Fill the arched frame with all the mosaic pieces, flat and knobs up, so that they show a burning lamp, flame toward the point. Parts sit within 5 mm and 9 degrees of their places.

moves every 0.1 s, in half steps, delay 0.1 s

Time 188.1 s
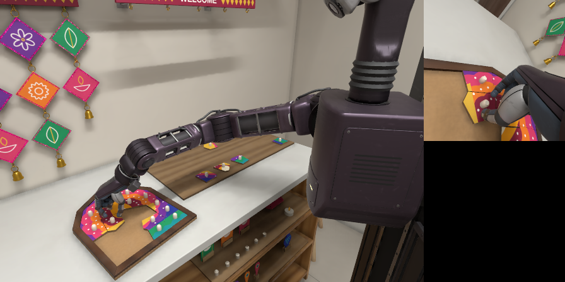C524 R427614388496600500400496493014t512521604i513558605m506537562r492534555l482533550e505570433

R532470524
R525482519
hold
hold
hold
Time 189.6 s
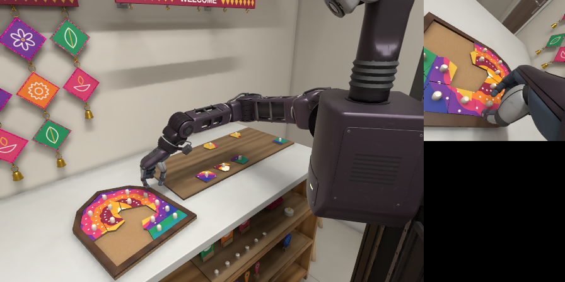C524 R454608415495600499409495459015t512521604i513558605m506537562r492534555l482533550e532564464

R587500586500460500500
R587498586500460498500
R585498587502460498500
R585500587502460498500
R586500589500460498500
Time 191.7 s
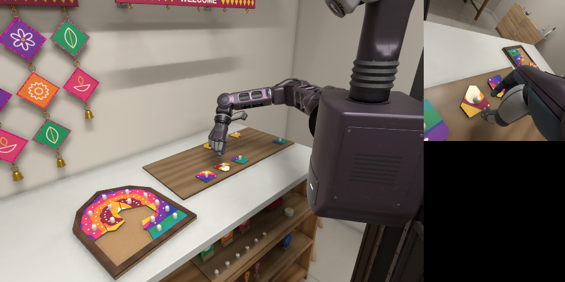C524 R505610464498600496467496406014t512521604i513558605m506537562r492534555l482533550e574556476

R505530481
R503530490t500499500i500499500r500500501
R501522496t500499500
R500514498t500500501
R500506498t500501500
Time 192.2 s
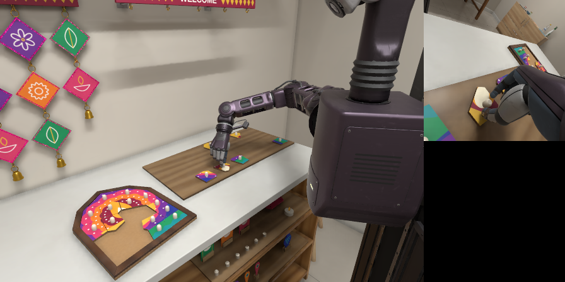C524 R506618461498600496467495406011t512522604i513556605m506536562r492534556l482533550e575557476

R500502498
hold
Rt500505500i500495500
hold
Rt500505500i500495500
Rt500505500i501495500
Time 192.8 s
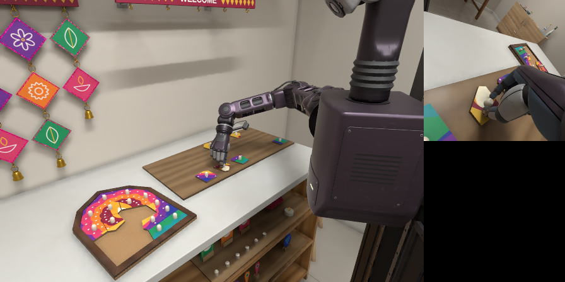C524 R506618461498600496467495406005t513527605i513552605m506536562r492534556l482533550e574557476

Rt500505500i501495500
Rt500502499i500497499r500500499
R500496498m500501499l501500499
R500490498r500500498
R500480498i500498499m500500498
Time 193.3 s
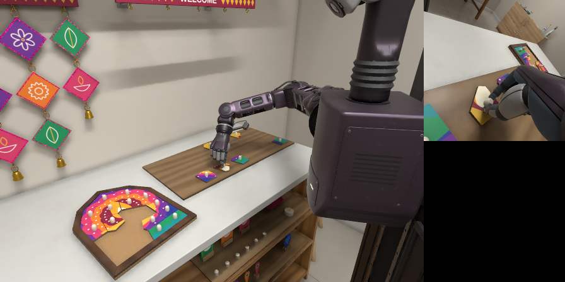C524 R506618461498600496467495406003t513528605i513550606m506536562r492534555l482533550e574557476

R502470498
R502464498
R500466498
R500476498
R500488498
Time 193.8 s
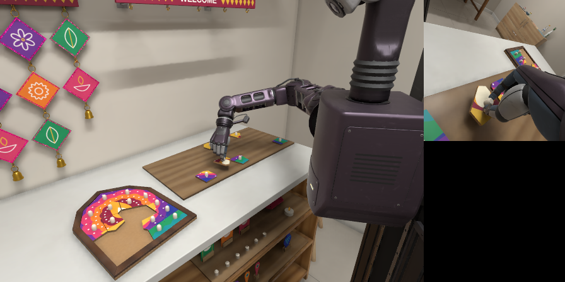C524 R507611461498600496467496406003t513528604i513550605m506536560r492534554l482533549e576555476

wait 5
R500500498
hold
hold
R488500488500510500500
R476500475500520500500
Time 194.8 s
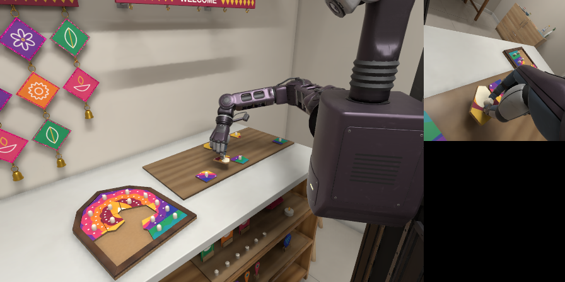C524 R506609461498600496467495406003t513528604i513550605m506536560r492534554l482533549e576555476

R462498463500534500500
R453498454502544500500
R444500446502552500500
R439500440500558500500e478502501
R434498437500562502500
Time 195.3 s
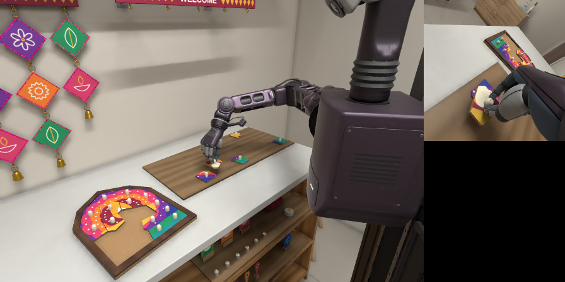C524 R496610452498600498439497421003t512528604i513550605m506536560r492534554l482533549e574556476

R434498435500562502500
R436498435500560502500
R434498435500562500500
R434498437500562500500
R432498437500564502500
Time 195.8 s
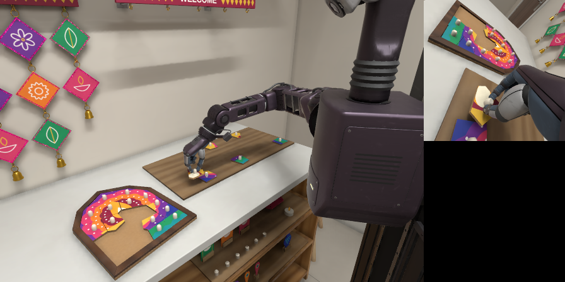C524 R480610435497600500407497464003t512528604i513550605m506536560r492534554l482533549e561560475

R432498437500564502500
R434498437500564502500e392532451
R436498439500560502500e389510444
R439500440500558500500e386474438
R440500438498558498500t501503500i500499500l500500499e378418427
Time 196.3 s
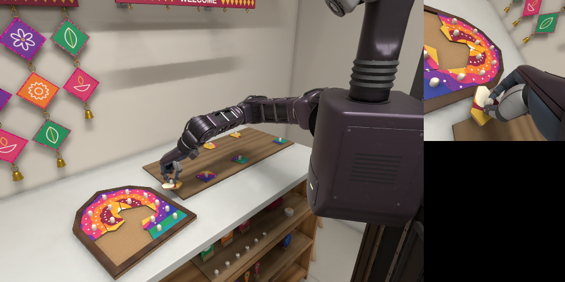C524 R462610419497600501402497519003t512528604i513550605m506536560r492534554l482533549e534567464

R438498438500560500500e377382407
R437496443502562500500
R435498443502562500500e408414368
R444504446500554502500e431446373
R453508452500546502500e451476388
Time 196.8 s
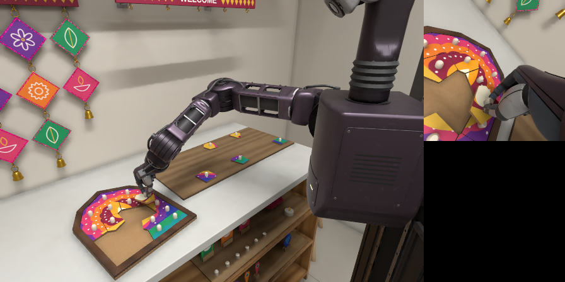C524 R446610404499600502426498567002t513529605i513551606m506536560r492534554l482533548e504545438

R468514464500532500500e467500414
R478512477500520500500e482506444
R490506487500512502500
hold
R502500498
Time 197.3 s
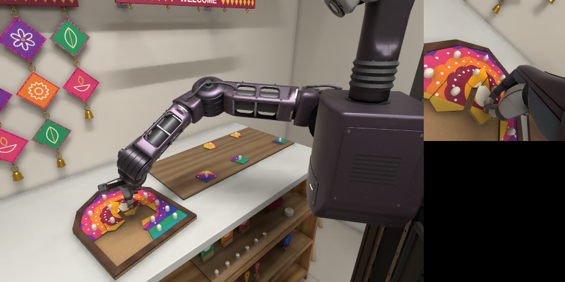C524 R437613396498600503447497584002t513529605i513551606m506536560r492534554l482533548e497543418

hold
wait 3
R504498497
hold
hold
hold
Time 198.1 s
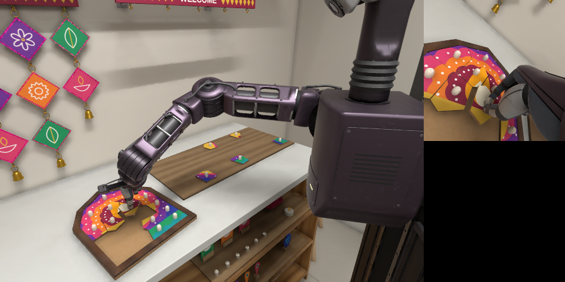C524 R437613396498600503447497585002t513529605i513551606m506536560r492534554l482533548e497543418

R502504500500494500500
R502510500498490500500e503492506
R502514500e499492496
R502514500500498500500e497498490
R502514500e497504492
R500514500
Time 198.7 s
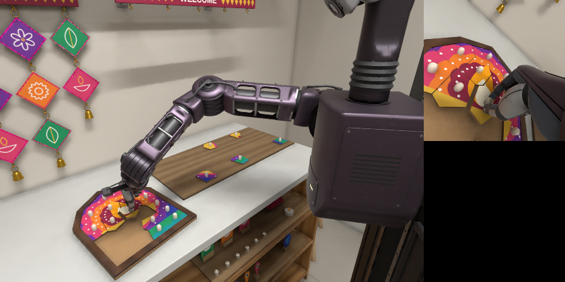C524 R438615396498600502443497582002t513529605i513551606m506536560r492534554l482533548e497542417

R498510498
R496504499
R494500499
R494500501
hold
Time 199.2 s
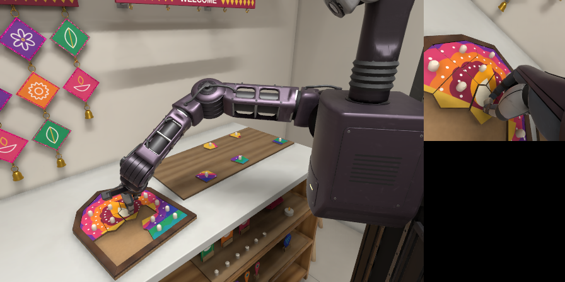C524 R436618396498600502443497582002t513529605i513551606m506536560r492534554l482533548e496544416

R500500498t500501499
R500500498t500501500i500499500
Rt500499500i500501500
Rt500497500i500504500
Rt500495500i499506500
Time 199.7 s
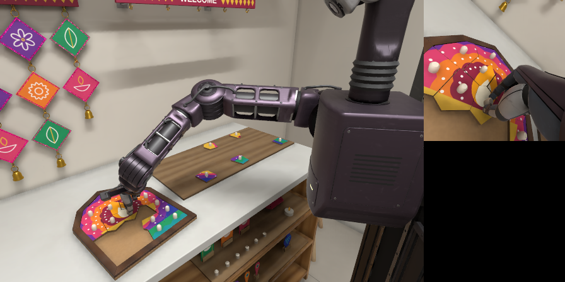C524 R436618396498600502443497582003t513528605i513551606m506536560r492534554l482533548e496544416

Rt500494500m500500501r500500501l500500501
Ri500503500m500500502
Rt500498500r500500501l500500502
Rr500500501
hold
R502496498t500498500i500502500
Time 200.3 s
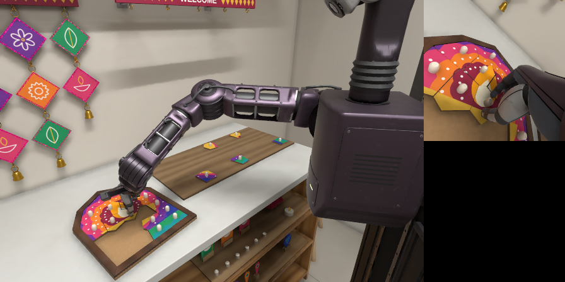C524 R436618396498600502443497582012t513522605i513557606m506536562r492534555l482533550e496544416

R502488498
R502478498
R504466497502500502500
R512458496
R527460490502500502500e506452499
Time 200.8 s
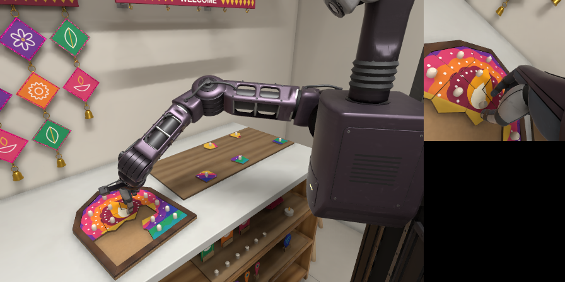C524 R436613396497600503443496582015t513520605i513559606m506536562r492534555l482533550e496542417

R540470486502500500500e508448497
R531482489e506466497
hold
hold
hold
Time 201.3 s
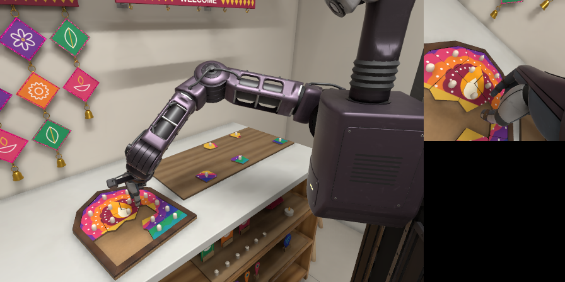C524 R442608395497600504443495582015t513520605i513559606m506536562r492534555l482533550e498533417

R512498514500502500500
R526498537500506500500
R541498563500510500500
R552498579500512500500e528470556
R560498594500512500500e540458563
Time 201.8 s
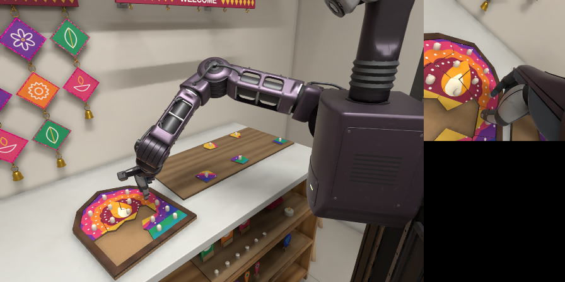C524 R448608404497600504447495585015t513520605i513559606m506536562r492534555l482533550e500531424

R567498601500514500500e547466570
R570500607500516498500e554478579
R571500609500516498500e560486580
R571498609502516500500e566490579
R570498607502516500500e575502582
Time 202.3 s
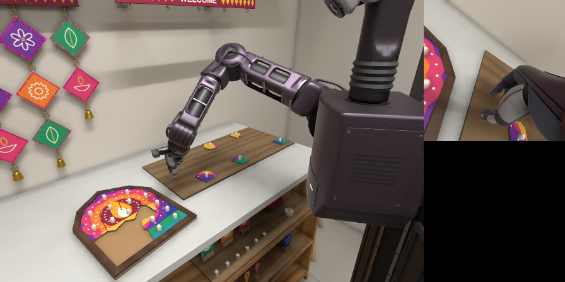C524 R465608432498600503459496591015t513520605i513559606m506536562r492534555l482533550e513523443

R570498607502516500500
R568500607500516500500
R568498607502516500500e600522572
R570498607502514498500e609536569
R570498607502514498500e614546560
